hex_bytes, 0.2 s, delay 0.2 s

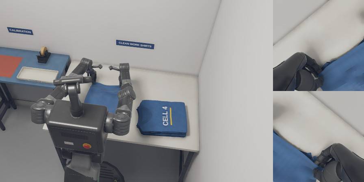R -66 1601 1422, -12 90 -41, 9 42 90, 6, tips 15 38 123, 21 58 125, 4 60 125, -13 58 122, -28 60 109. L -285 1601 1452, 1 91 -43, -15 -42 -89, 5, tips 16 -40 123, 21 -60 125, 4 -60 125, -12 -59 122, -27 -60 109. Base. Camera 2444, 3 76 65, 100 -4 0

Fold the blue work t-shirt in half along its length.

8008087F7800800800FFF81A8A37AC7FA7AC7DC8007D27F48007F48007FF7F48007FE7F47F2800800800FFF8147597AE7FA85B7E38008327F2800800800800800800800800800
